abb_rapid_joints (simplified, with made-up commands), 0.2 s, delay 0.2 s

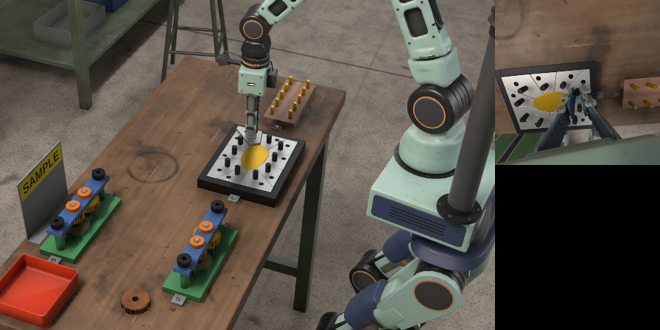R joints 8 22 16 118 -9 41 -6, 448 39 60, 0 0 -100, 33 -95 0, 12. Torso joints 346. Base. Camera -248 1374 1126, 37 -70 -62, -87 -49 3
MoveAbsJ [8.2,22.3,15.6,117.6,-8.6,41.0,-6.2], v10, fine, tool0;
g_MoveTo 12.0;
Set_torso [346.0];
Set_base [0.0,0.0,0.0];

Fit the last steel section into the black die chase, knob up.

MoveAbsJ [8.1,22.9,15.5,117.7,-8.8,40.3,-6.0], v20, fine, tool0;
g_MoveTo 0.2;
Set_base [-0.2,0.2,0.0];
